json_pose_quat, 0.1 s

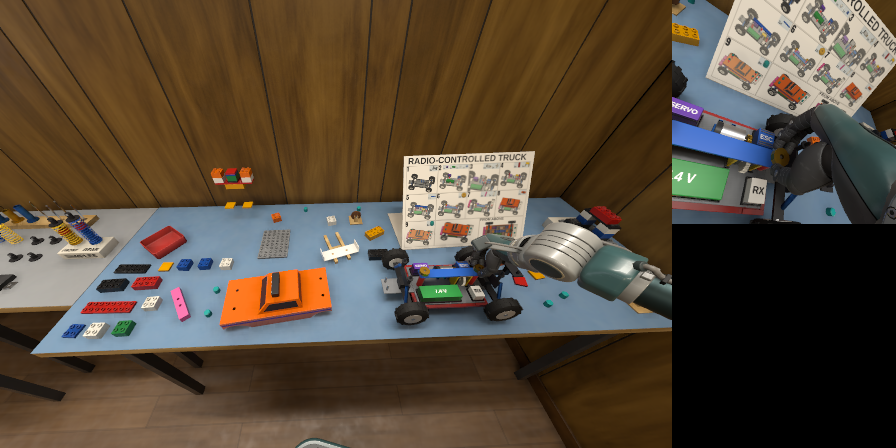R 544 -269 931, 3 0 -100, 100 -1 3, 16, tips 14 31 124, 24 61 125, 7 64 125, -10 43 56, -22 41 51. Base. Camera 134 12 1394, 72 16 -67, 21 -98 0
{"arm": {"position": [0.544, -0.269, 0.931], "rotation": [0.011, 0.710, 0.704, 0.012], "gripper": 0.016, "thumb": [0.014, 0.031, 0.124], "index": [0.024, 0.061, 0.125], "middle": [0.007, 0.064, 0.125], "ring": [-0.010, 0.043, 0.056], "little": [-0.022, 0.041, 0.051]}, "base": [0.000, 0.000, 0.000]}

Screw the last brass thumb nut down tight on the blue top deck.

{"arm": {"position": [0.545, -0.270, 0.932], "rotation": [0.015, 0.784, 0.620, 0.009], "gripper": 0.002, "thumb": [0.017, 0.046, 0.119], "index": [0.022, 0.054, 0.123], "middle": [0.006, 0.057, 0.123], "little": [-0.021, 0.041, 0.052]}}
